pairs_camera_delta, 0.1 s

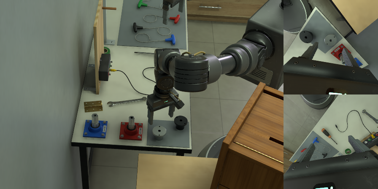R 135 -340 2026, -4 73 69, -59 54 -60, 110. L 73 87 1811, -4 73 69, -88 30 -37, 80. Camera 1425, 4 -73 -69

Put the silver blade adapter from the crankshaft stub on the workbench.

R: position x=+0 y=+0 z=+0 | L: position x=+0 y=-13 z=-12 rotation rx=-0.1 ry=+0.1 rz=-0.2
